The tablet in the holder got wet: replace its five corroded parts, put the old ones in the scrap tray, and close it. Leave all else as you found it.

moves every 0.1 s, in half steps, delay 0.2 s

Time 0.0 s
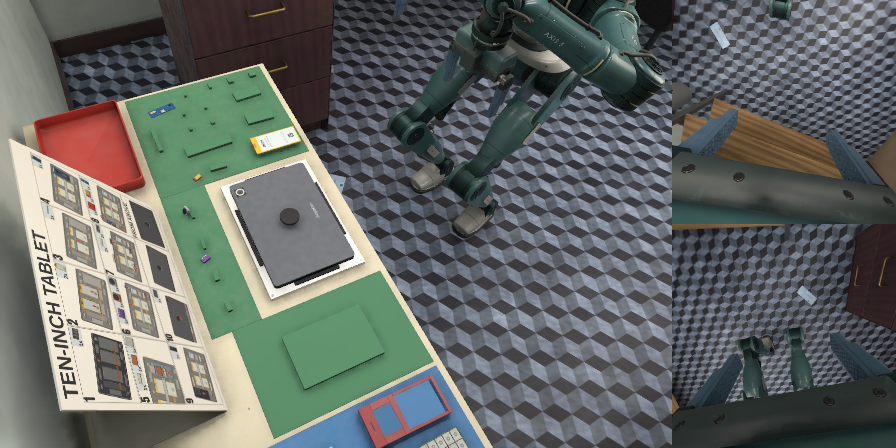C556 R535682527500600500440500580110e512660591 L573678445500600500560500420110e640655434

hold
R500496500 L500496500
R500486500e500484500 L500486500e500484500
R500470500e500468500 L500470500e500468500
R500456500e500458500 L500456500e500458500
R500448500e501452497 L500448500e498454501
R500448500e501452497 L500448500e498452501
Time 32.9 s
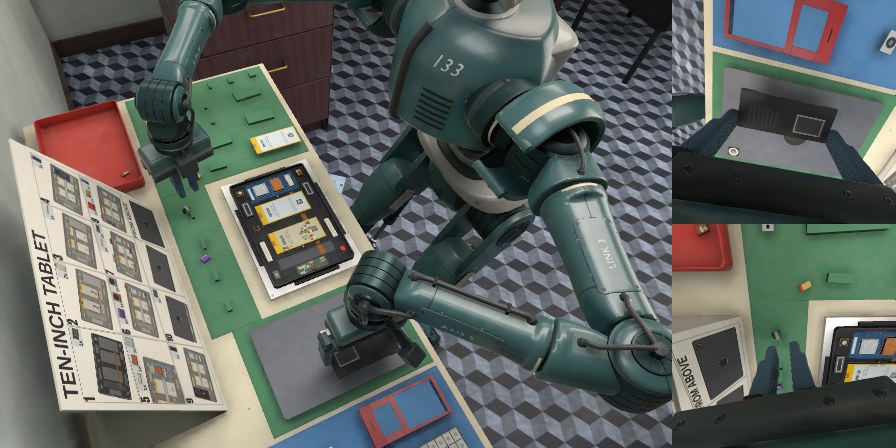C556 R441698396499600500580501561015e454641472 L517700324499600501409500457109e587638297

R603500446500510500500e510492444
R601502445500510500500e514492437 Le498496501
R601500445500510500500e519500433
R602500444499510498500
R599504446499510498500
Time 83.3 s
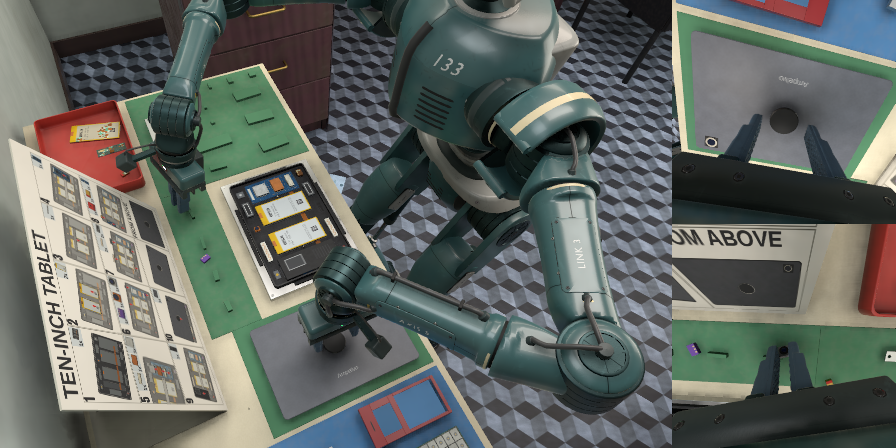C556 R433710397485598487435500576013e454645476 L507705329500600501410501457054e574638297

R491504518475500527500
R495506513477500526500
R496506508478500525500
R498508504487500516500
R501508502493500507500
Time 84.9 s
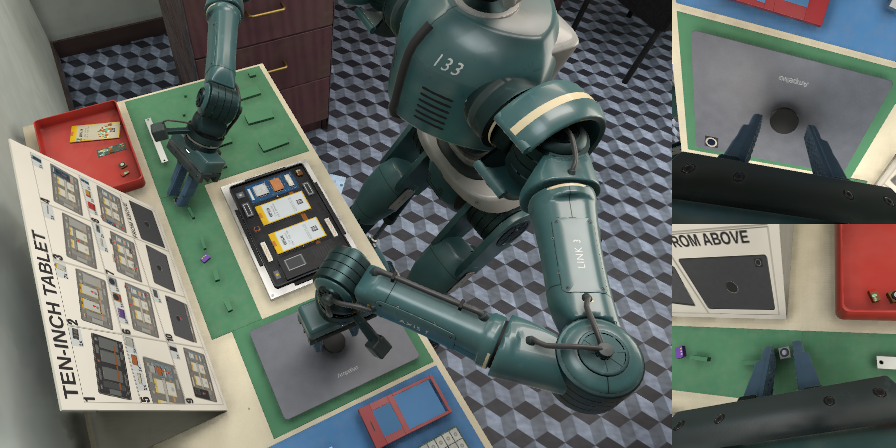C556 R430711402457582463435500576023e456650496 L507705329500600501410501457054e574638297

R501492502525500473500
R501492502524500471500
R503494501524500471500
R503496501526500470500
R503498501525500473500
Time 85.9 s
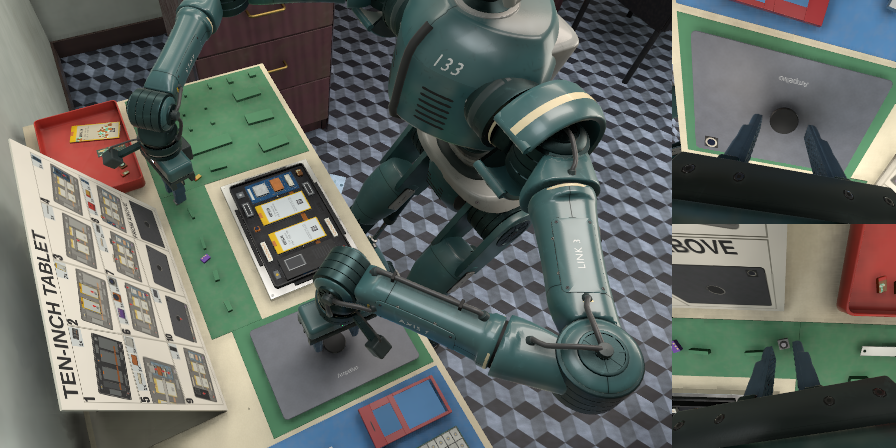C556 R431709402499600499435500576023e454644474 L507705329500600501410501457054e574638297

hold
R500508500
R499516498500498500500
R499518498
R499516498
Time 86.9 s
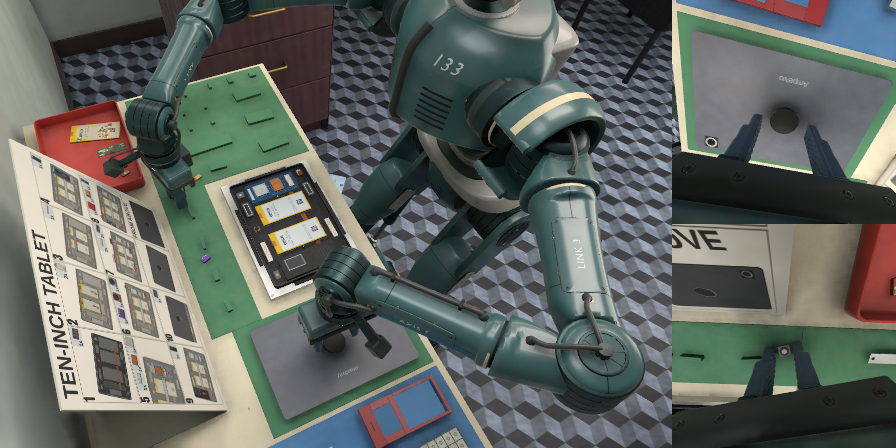C556 R431713402500600500434500576023e454646473 L507705329500600501410501457054e574638297

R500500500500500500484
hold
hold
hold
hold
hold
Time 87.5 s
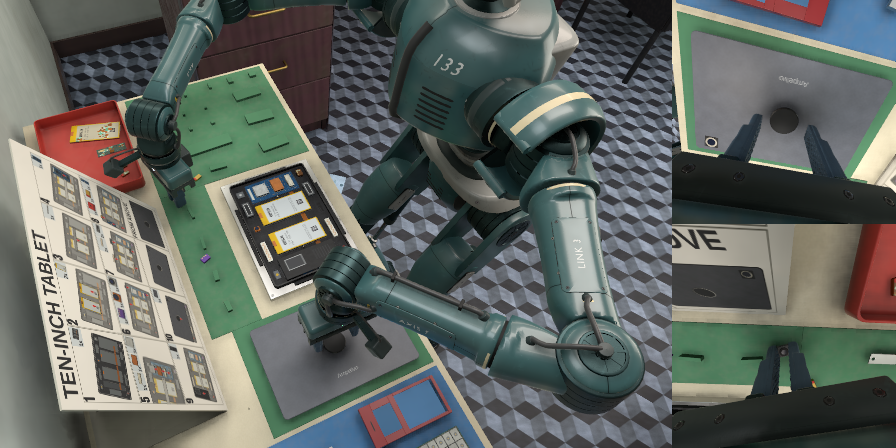C556 R431713402500600500434500576013e454646473 L507705329500600501410501457054e574638297

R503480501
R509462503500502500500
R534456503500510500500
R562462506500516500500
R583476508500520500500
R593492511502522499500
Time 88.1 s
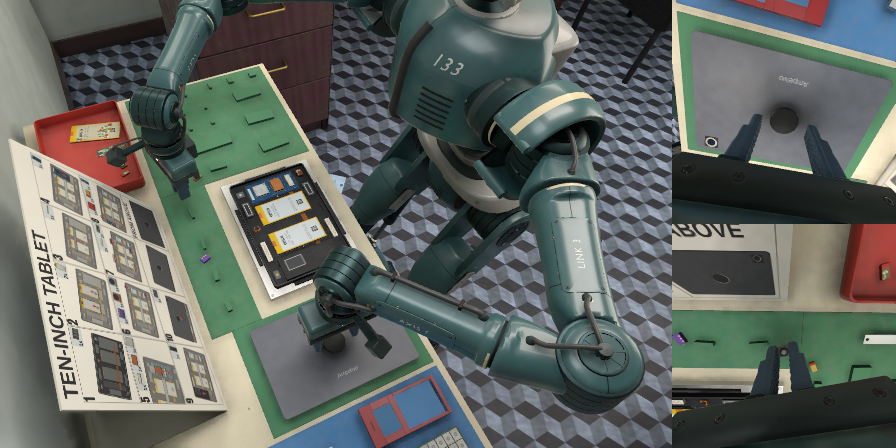C556 R436706402500600500438500578013e454643475 L507705329500600501410501457054e574638297

R590504511502524499500
R581510508499522498500
R559520505499516498500
R538524505501510497500
R518518502
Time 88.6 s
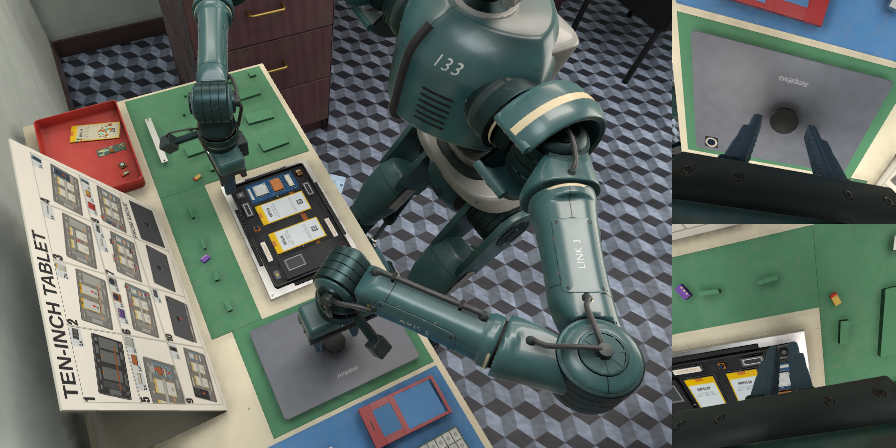C556 R458705405499600500454500589013e454642480 L507705329500600501410501457054e574639297

hold
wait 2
R499502498
R499504498
R499506498501498502500
R500508500
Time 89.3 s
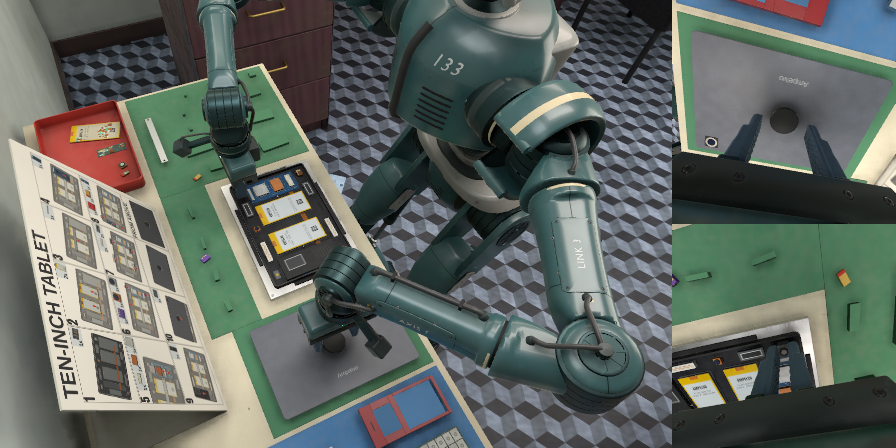C556 R461708405500600500457500590013e454644480 L507705329500600501410501457054e574638297

R500508500
R500508500
hold
hold
hold
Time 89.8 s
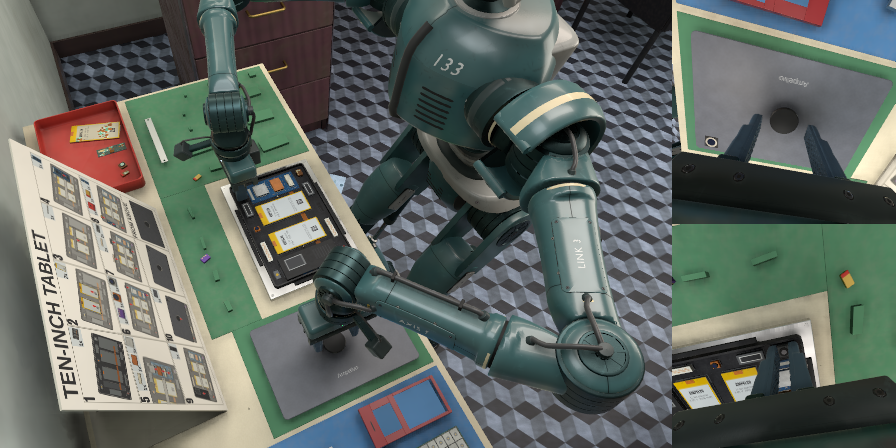C556 R461710405500600501456499590013e454645479 L507705329500600501410501457054e574638297

R500502500498500501514
R500500500498500501505
hold
hold
hold
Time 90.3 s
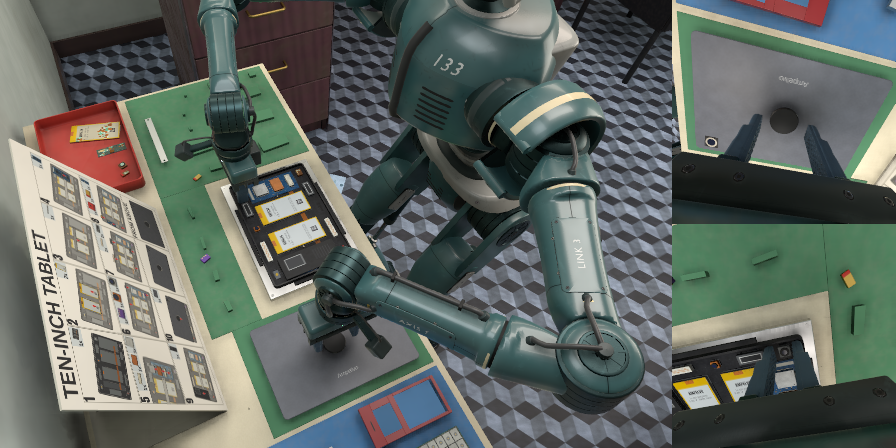C556 R461710405499600500456500590018e454645479 L507705329500600501410501457054e574639297

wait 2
R498490501
R501480502
R511470505496500498500
R525468512492500496503e500482522
R546472521487500492500
R564480529480502489500
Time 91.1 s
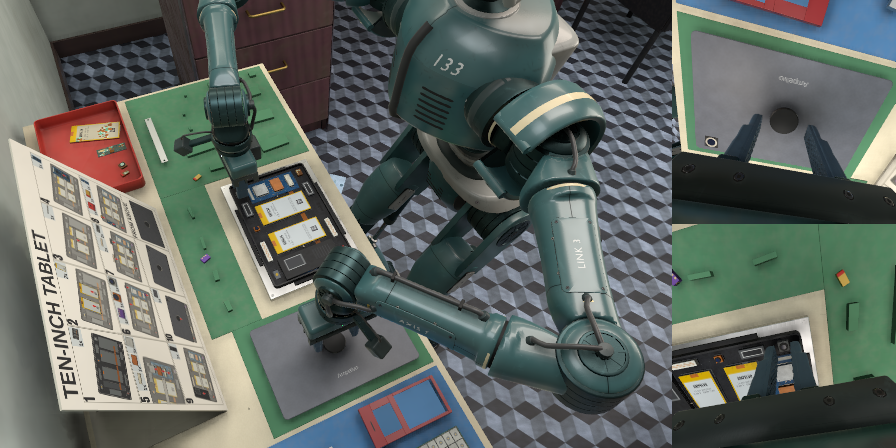C556 R462706405500600499456501590018e454643481 L507705329500600501410501457054e574638297

R575488535476500487500
R579498538474500487500
R578506536476500487500
R569512533479500488500
R548518523484500491500
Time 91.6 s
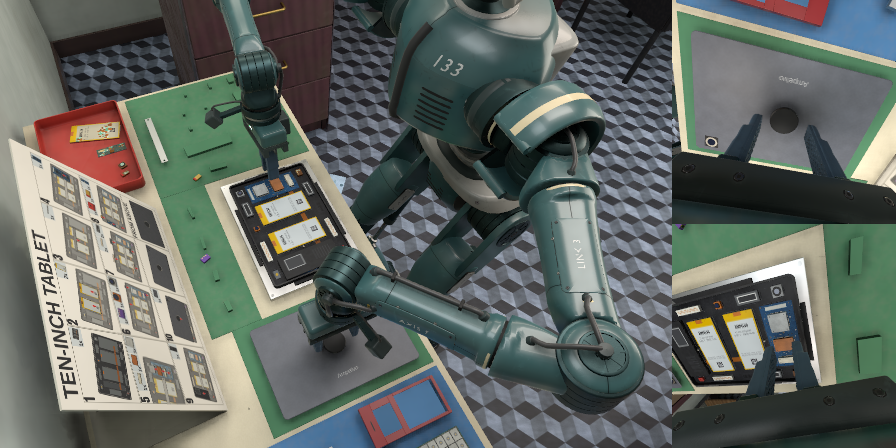C556 R479702413509598481458521588021e456644497 L507705329500600501410500457054e574639297

R527524515491500494500
R512518506
R504508502
hold
hold
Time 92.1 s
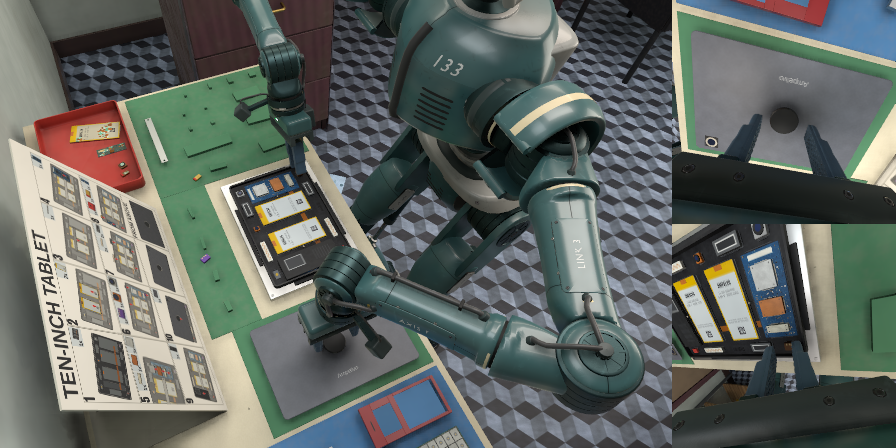C556 R490706418515594469459534585021e460649508 L507705329500600501410501457054e574639297

R500506500
R498510501
R498508504
R496504505
R498504504
R499506503501500502500
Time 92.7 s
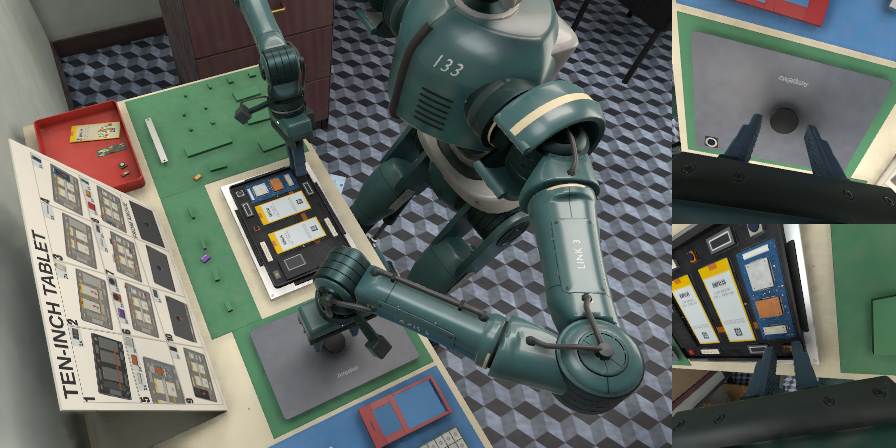C556 R490708419515594470459534585021e461650508 L507705329500600501410501457054e574639297

R499508503512500506500
R498510501522500511500
R500510500529500514500e473484426
R500508500530500516500
R498506501529500514500
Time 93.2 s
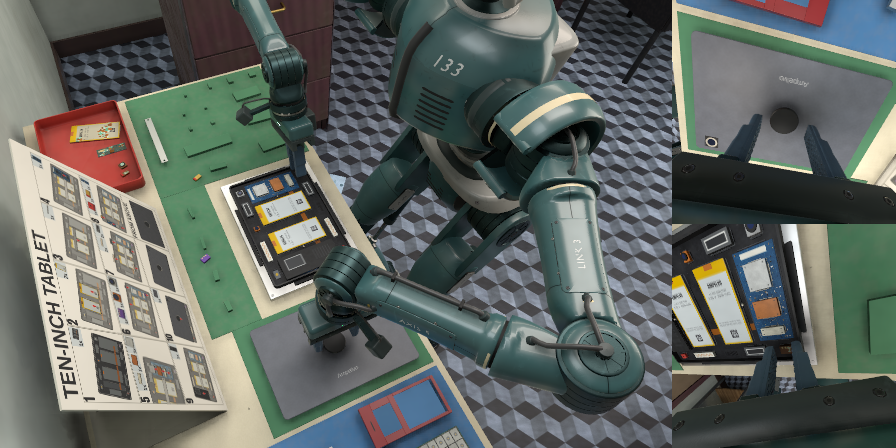C556 R490708419511596476458526587020e459650503 L507705329500600501410500457054e574639297

R499506503528500512500
R499504503518500509500
hold
hold
hold
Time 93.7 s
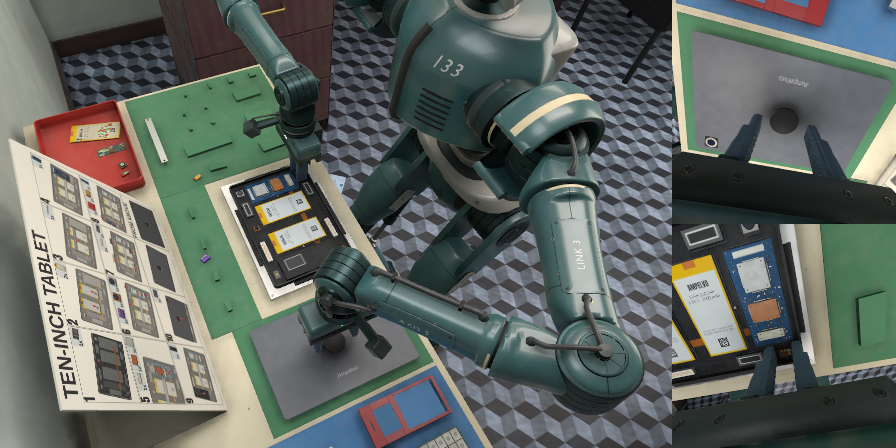C556 R490710419500600500457500590020e454646485 L507705329500600501410501457054e574639297

R500500500500500500487
R499500503
hold
hold
hold
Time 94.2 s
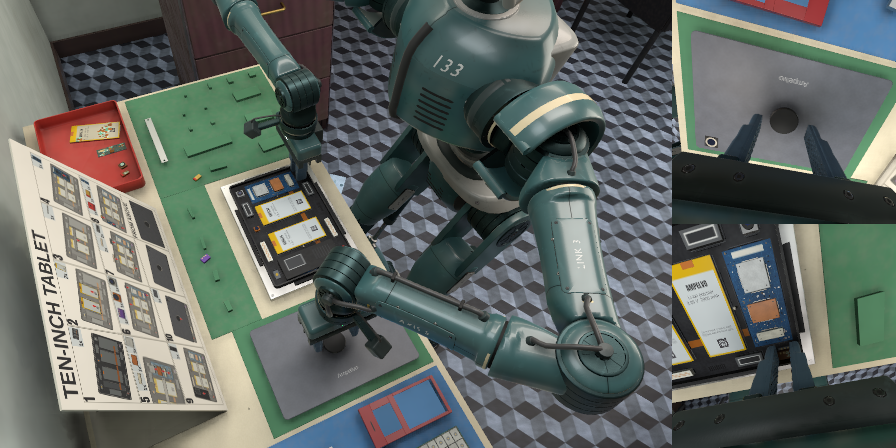C556 R490710419500600500457500590015e454646485 L507705329500600501410500457054e574639297

hold
R500498500
hold
R499496498
R501496497
R501496497
R502494499
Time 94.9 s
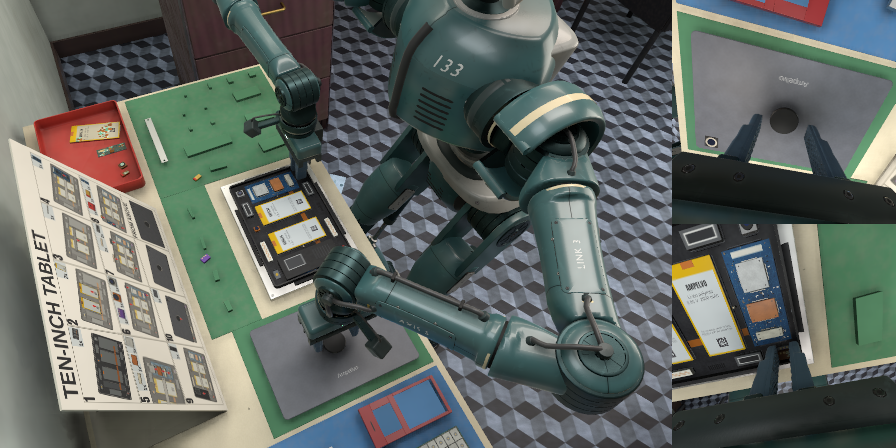C556 R489710419499600500457500590015e454646485 L507705329500600501410501457054e574639297

R500482500500502500500
R493470500500504500500
R472460502500510500500
R452458504502518499500
R431470509502528499500
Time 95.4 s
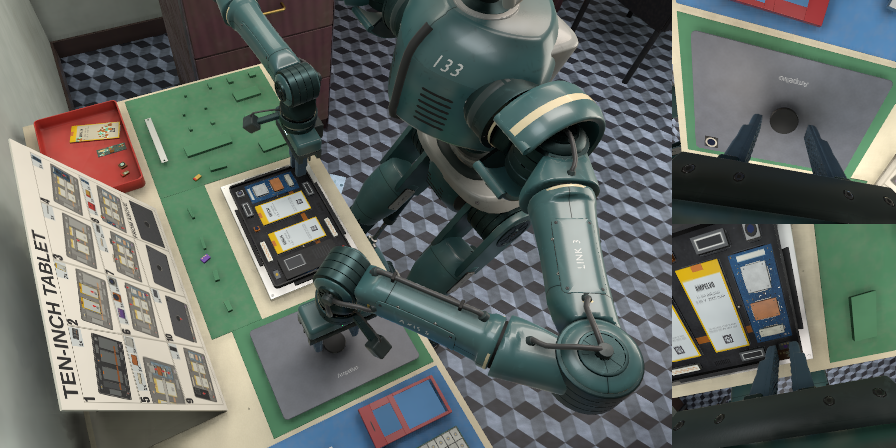C556 R489706419499600500458500591015e454644485 L507705329500600501410501457054e574639297

R412482510500534500500
R402492509500536500500
R399498509500538500500
R399502509500538500500
R398502510499538503500
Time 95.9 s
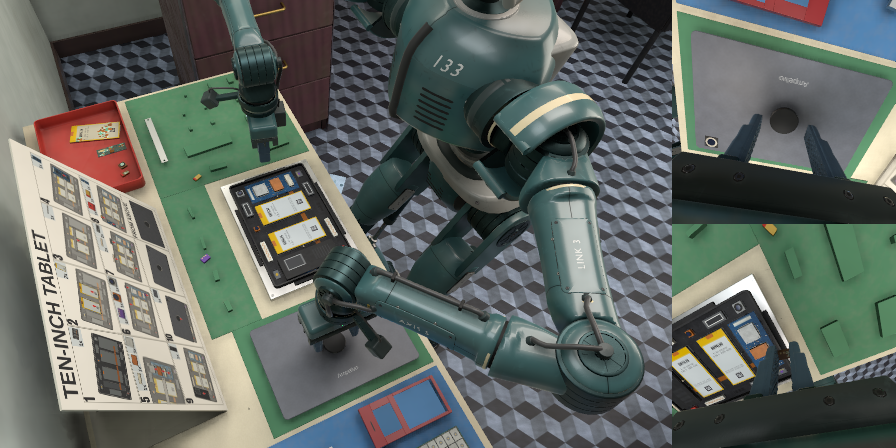C556 R470699421500600500482500598015e455640495 L507705329500600501410500457054e574639297

R399500512499538503500
R399500512501538502500
R400500511500538500500e498496494
R401500508498538501500e496492488
R399498509499538503500
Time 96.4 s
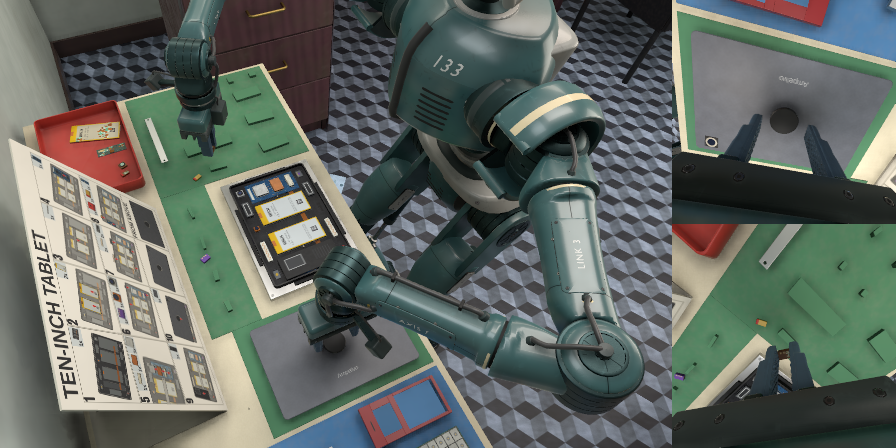C556 R443699424501600500517499599015e456641498 L507705329500600501410500457054e574639297

R400500511501538502500
R399500512501538502500
R400504511501538502500
R404508508499536503500
R414514506499532503500
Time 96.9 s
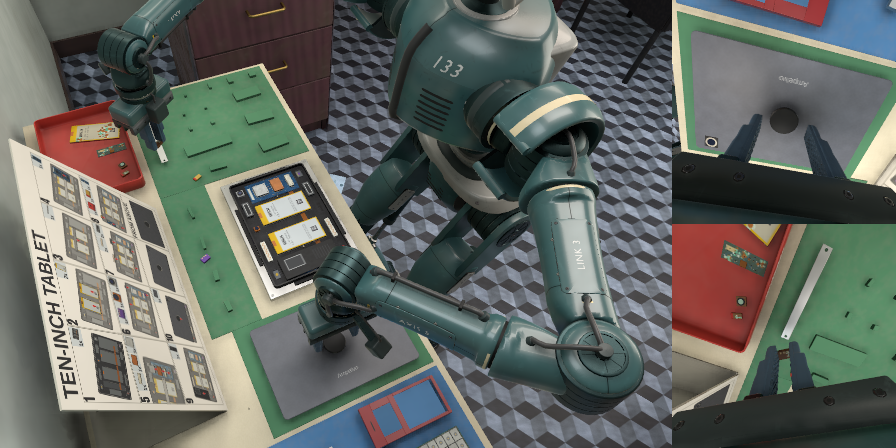C556 R416699427501600500550499587015e455640491 L507705329500600501410500457054e574639297

R437524504499524503500
R464530501501514502500
R483522500
hold
hold
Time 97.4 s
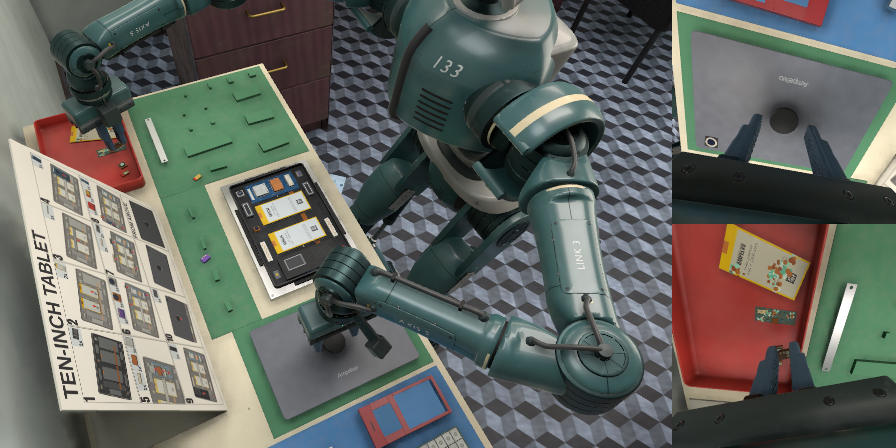C556 R397704428500600500570499571015e454643478 L507705329500600501410500457054e574639297

hold
R502516499
R502530499
R502534499
R499528498
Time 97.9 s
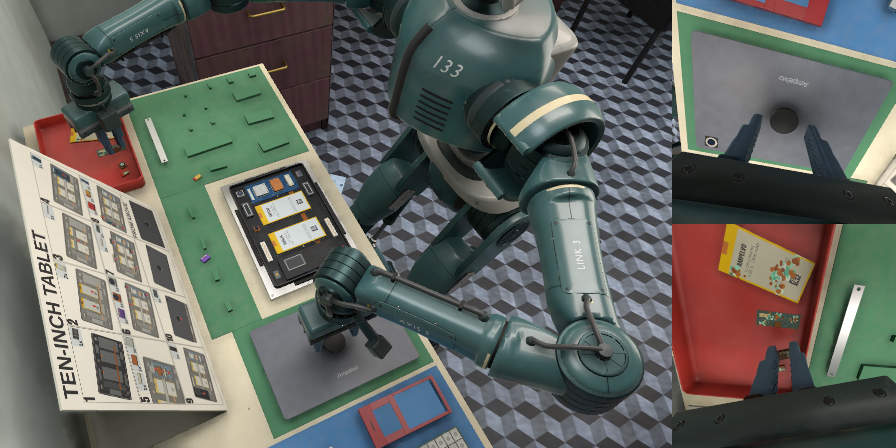C556 R397707428500600501570499571015e454644477 L507705329500600501410500457054e574639297

R499520498498500501500
R500514500498500501514
R500506500500500500507
hold
hold
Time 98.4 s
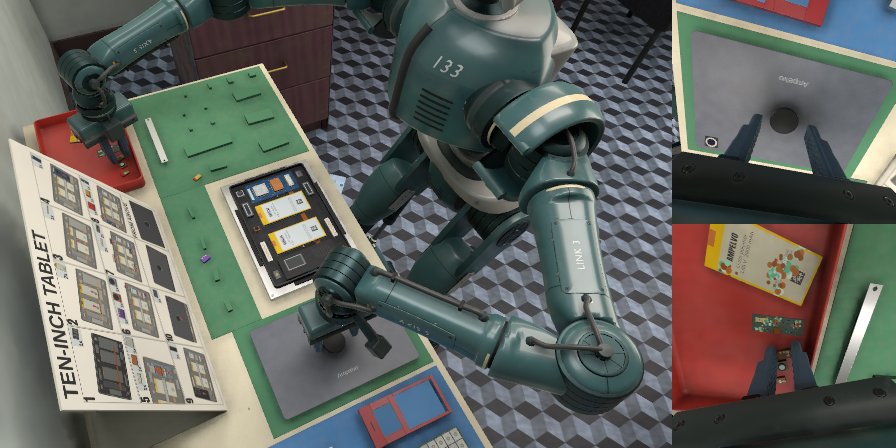C556 R397712428500600500570500571022e454647477 L507705329500600501410501457054e574639297

hold
hold
R500488500
R500478500
R500472500
R500474500
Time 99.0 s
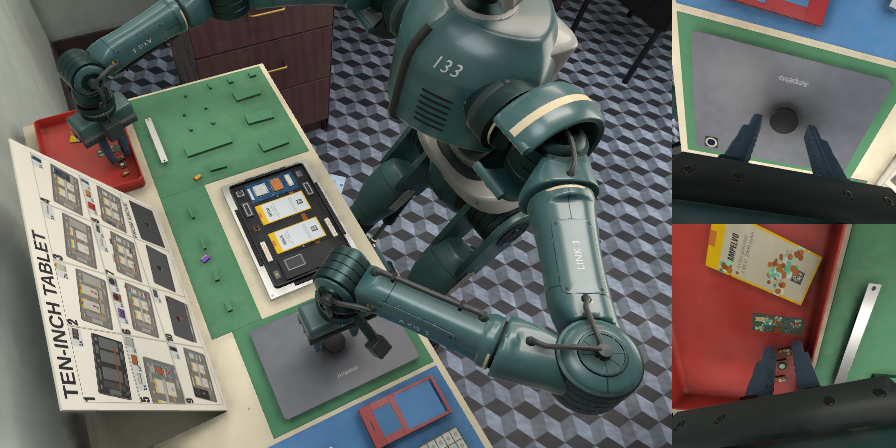C556 R397711428500600500570500571022e454647477 L507705329500600501410501457054e574639297

R502472499
R507468493500500500503
R524468471
R544472450
R560482432500498500500
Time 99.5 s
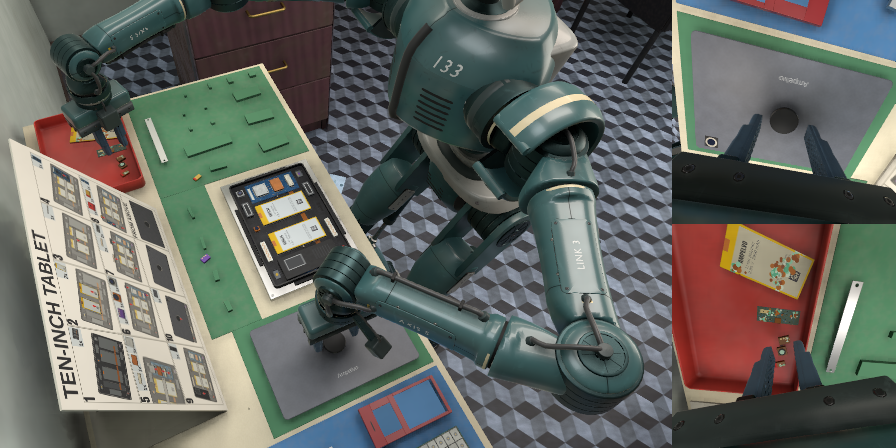C556 R398703427500600500570500571025e454643478 L507705329500600501410501457054e574639297

R570492422
R576500416499498498500
R576500416
R577500415500498500500
R576500413500498500500
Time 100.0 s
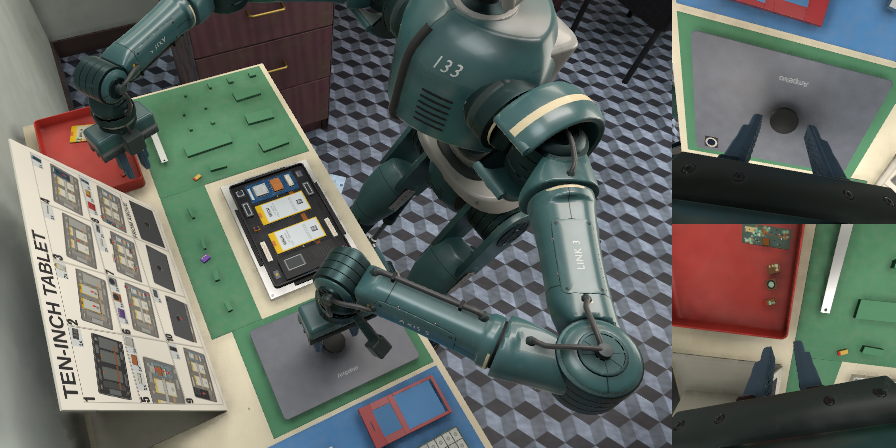C556 R415700408500600500569500572025e454641474 L507705329500600501410501457054e574639297

R576498413
R576498413499498498500
R576500416
R571506419500498500500
R564520427
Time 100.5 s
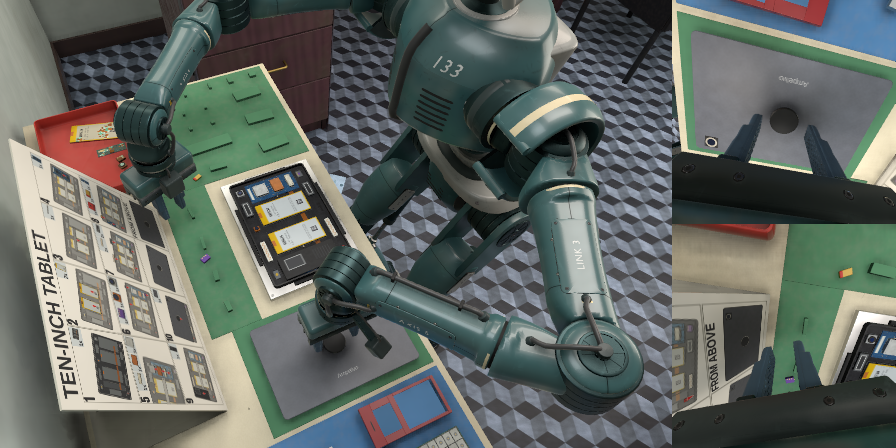C556 R435700385500600500568500573025e456642459 L507705329500600501410501457054e574639297

R551532440500498500500
R531538464
R516538484
R505526497
hold
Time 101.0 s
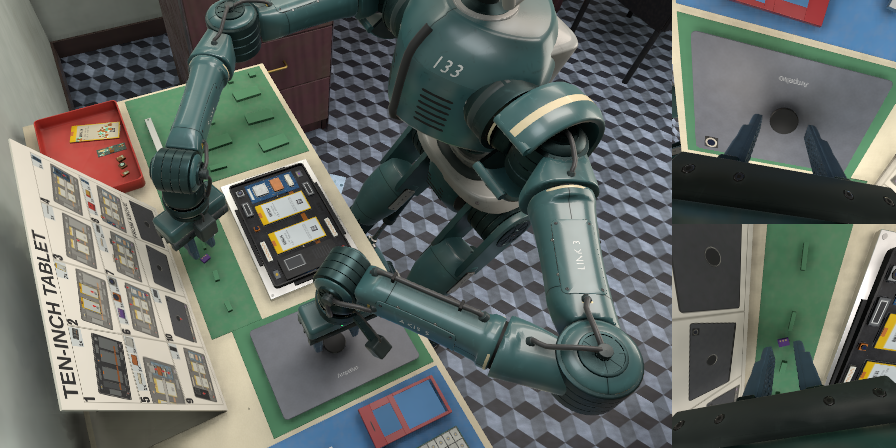C556 R448707370500600500567500574025e461645444 L507705329500600501410501457054e574639297

hold
hold
R499508498
R499516498
R499518498
R500514500
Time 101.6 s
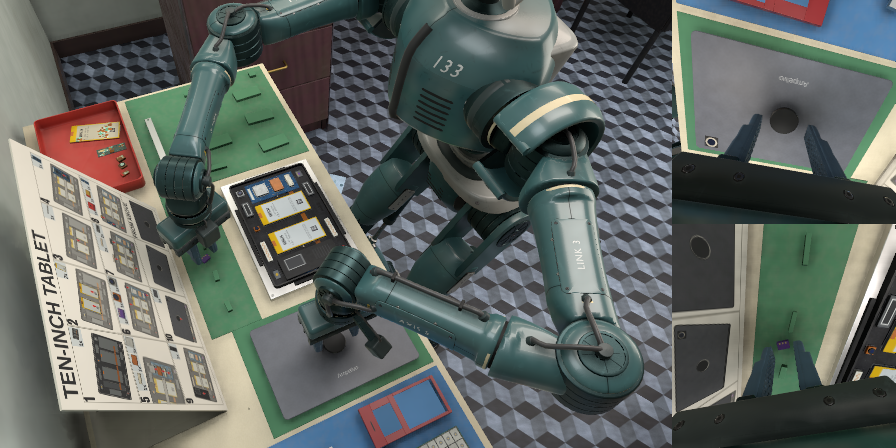C556 R448710370500600500567500574025e462647444 L507705329500600501410500457054e574639297

R500510500
R500506500
hold
hold
R500500500500500500483
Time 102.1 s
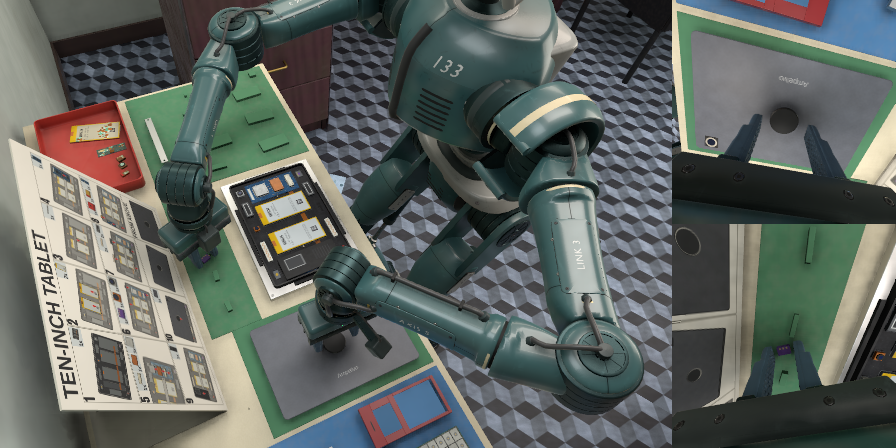C556 R448713370500600500567500574025e462648443 L507705329500600501410501457054e574639297

hold
hold
hold
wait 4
R502478503500498500500
R507456507500494500500
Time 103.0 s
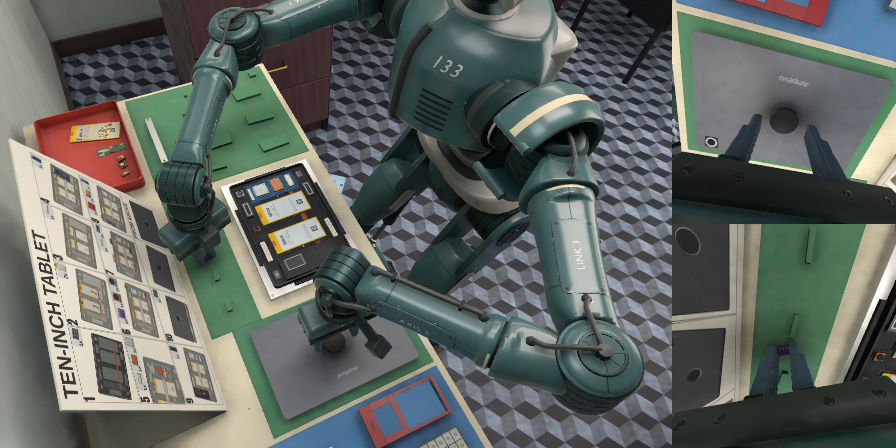C556 R448713370500600500567500574015e462648443 L507705329500600501410501457054e574639297

R520448525500484500500
R534458542500472500500
R542472554500464500500
R546486556502462499500
R547496557502462499500
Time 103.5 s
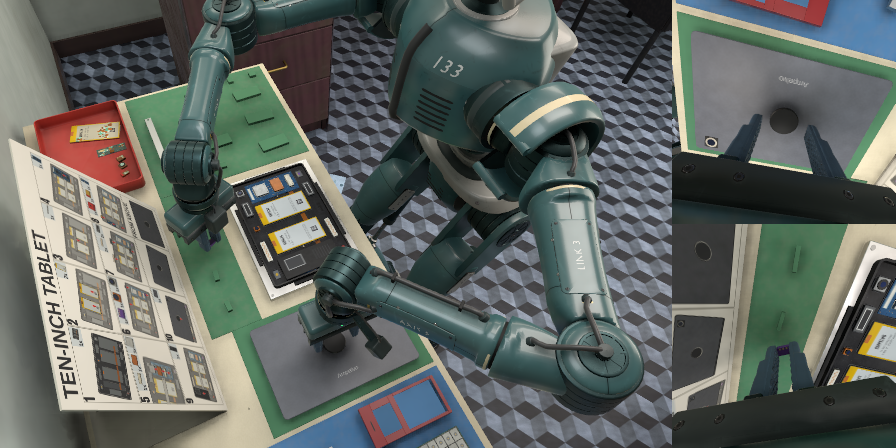C556 R452704374499600499558501581015e459644450 L507705329500600501410501457054e574639297

R547500557502462499500e487490548
R545502559502460499500 Le498494501
R547500557502460499500
R547500557502462499500
R547502557502462499500
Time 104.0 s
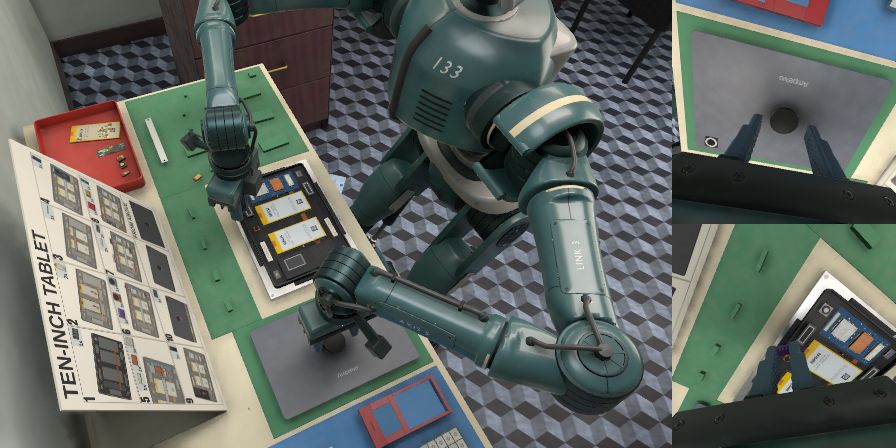C556 R465702389499600500526500596015e455641464 L507705329500600501410501457054e574639297

R547500557502462499500
R547500557500462500500
R547502557500460500500
R548504555502462499500
R546510553502462499500
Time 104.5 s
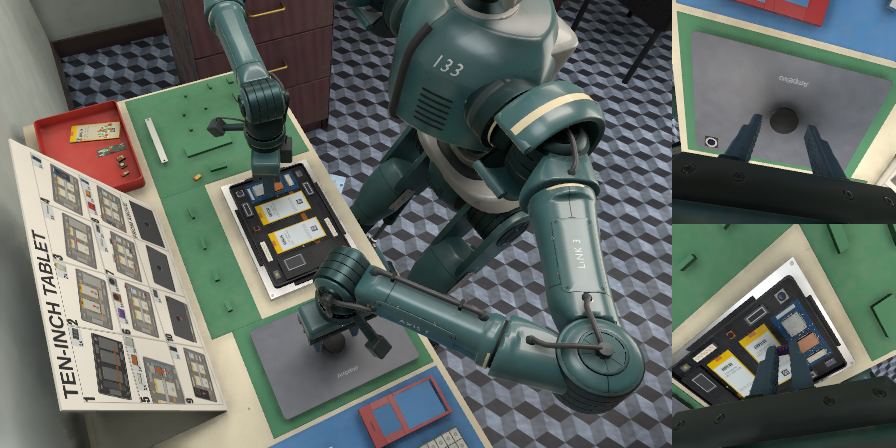C556 R477702404499600500491500600015e454640476 L507705329500600501410501457054e574638297

R544516553502464499500
R533524541502472499500
R521528524500484500500
R510520510500492500500
hold
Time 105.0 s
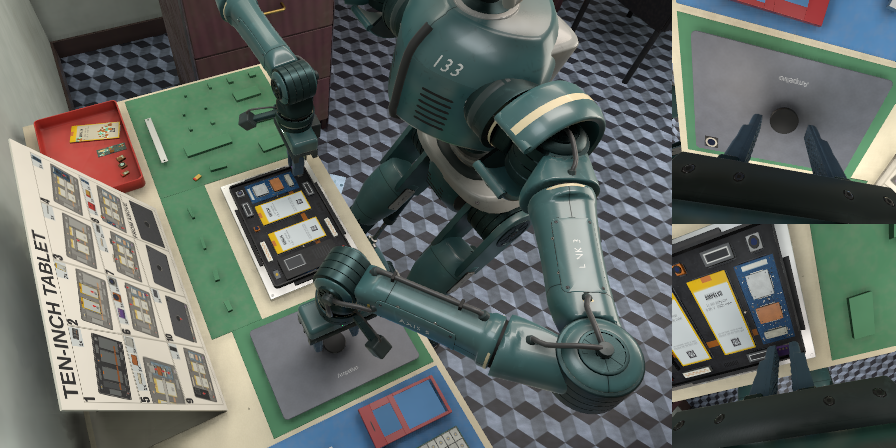C556 R489705418500600500460500591015e454642484 L507705329500600501410500457054e574638297

hold
R500500500
hold
R500504500
R499508498
R500510500
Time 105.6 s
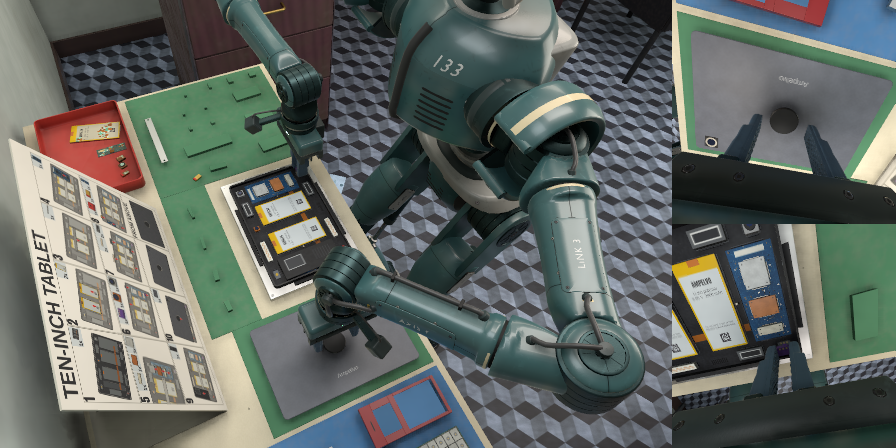C556 R490708419500600500456500590015e454643485 L507705329500600501410501457054e574638297

R500508500
hold
R498502501
R499504503
R499506503
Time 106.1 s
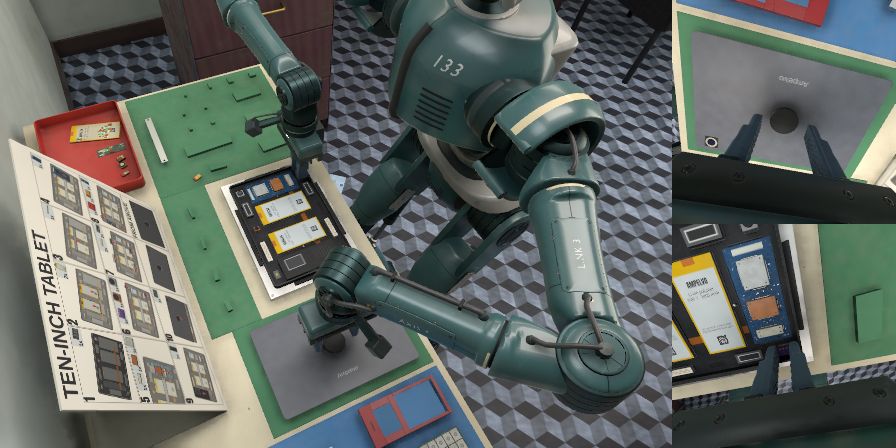C556 R490709419500600500456500590015e454645485 L507705329500600501410501457054e574638297

R500504500
hold
hold
R500502500500502500515
R500502500500502500504
hold
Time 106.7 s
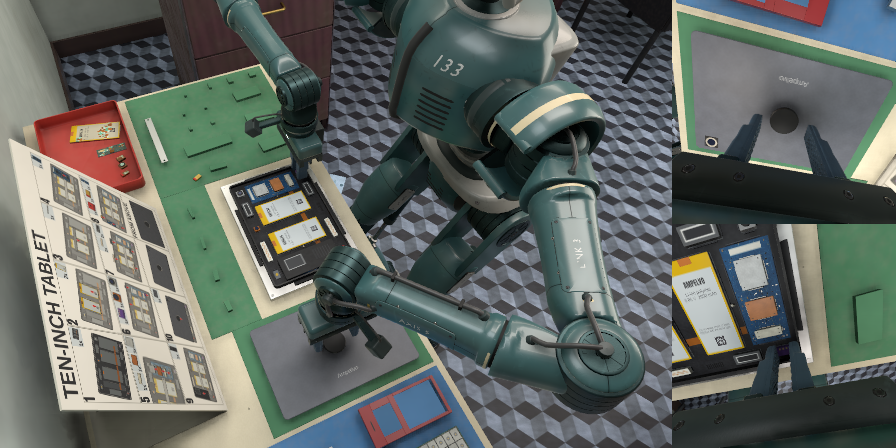C556 R490710420500600500457500590015e454645485 L507705329500600501410500457054e574638297

hold
hold
hold
R498500501488500494500
R498498501478500489500
R499496503471500486500
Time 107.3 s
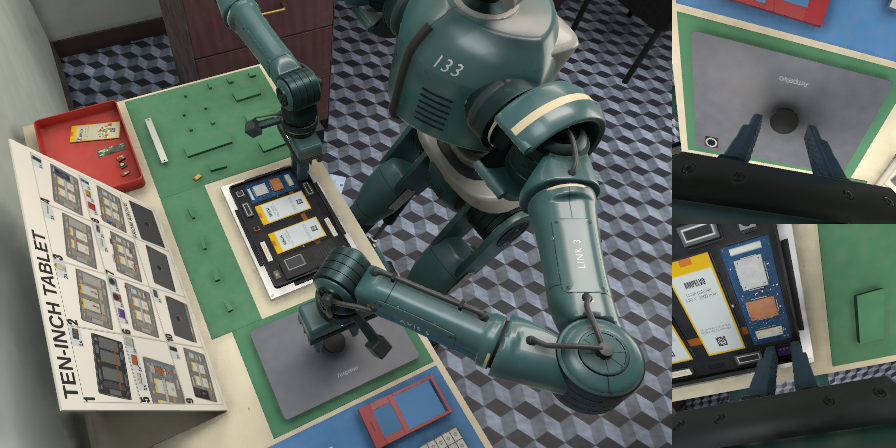C556 R490710419500600499457501590018e454645485 L507705329500600501410501457054e574638297

R499494503471500486500
R499494503471500486500
R499494503475500488500
R499496503484500491500
R500496500496500498500
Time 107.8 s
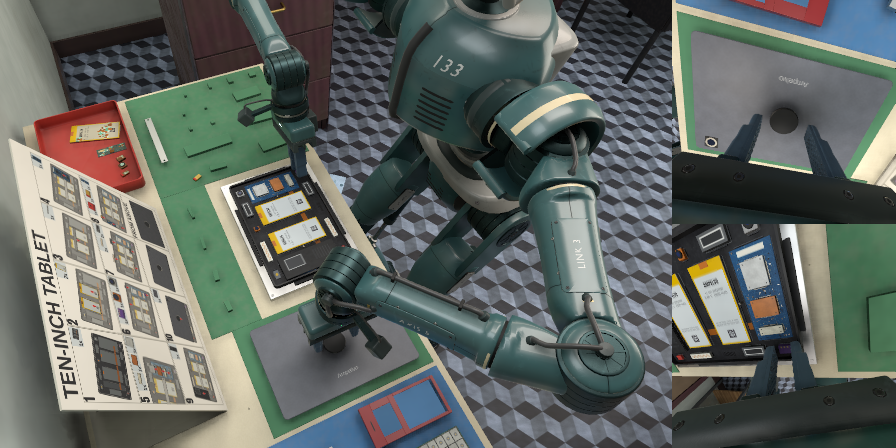C556 R490709419512596473459529586018e458648503 L507705329500600501410501457054e574638297

R502494499513500505500
R502492499525500512500
R500492500529500514500
R500494500529500514500
R500496500518500509500
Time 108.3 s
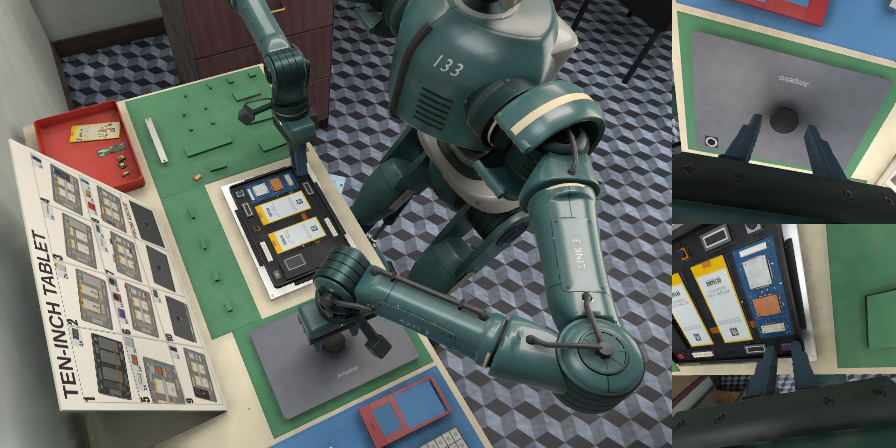C556 R490707419510597480458522588019e458647502 L507705329500600501410501457054e574638297

hold
hold
R487486499500508500500
R473472497502518499507
R459474497502528499500
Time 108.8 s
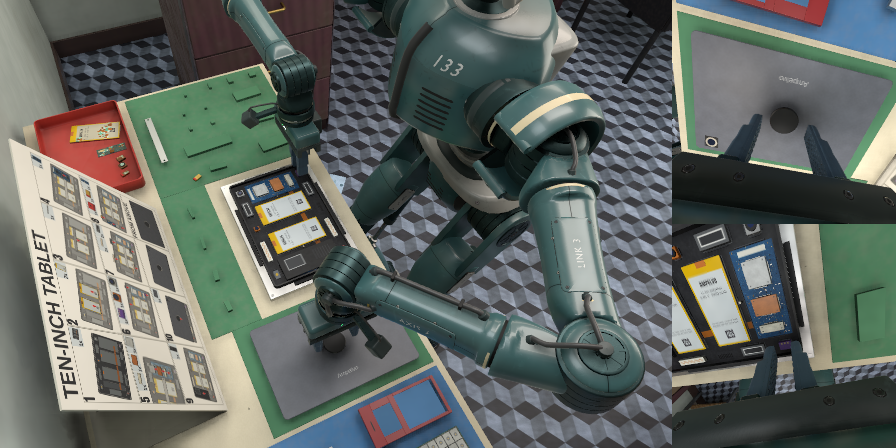C556 R490706419505599491458510590019e455645492 L507705329500600501410500457054e574638297

R448482499503536501500
R444490500504540499500e502488511
R444494497504540499500e500486507
R443498495503538501500
R443498495503538501500
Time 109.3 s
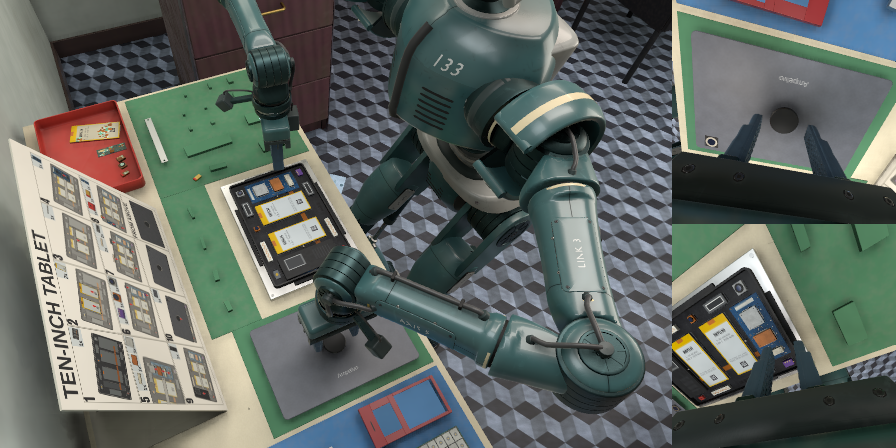C556 R478701419503600493486508599026e456642495 L507705329500600501410500457054e574638297

R444498497503538501500
R446500499504540499500
R446500499504540499500
R444500497503538501500
R444502497503538501500
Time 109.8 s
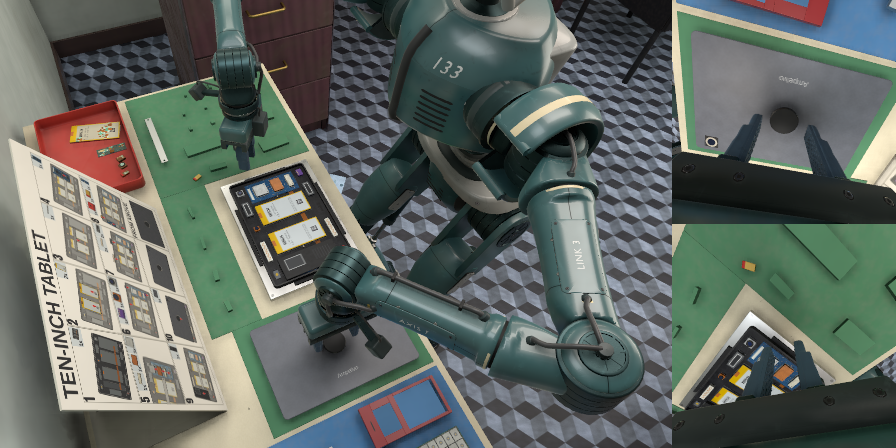C556 R463701418501600495522504598026e456641496 L507705329500600501410500457054e574639297

R444502497503538501500
R446504499503538501500
R446508499503540501500
R446516499504540499500
R450522498504534499500
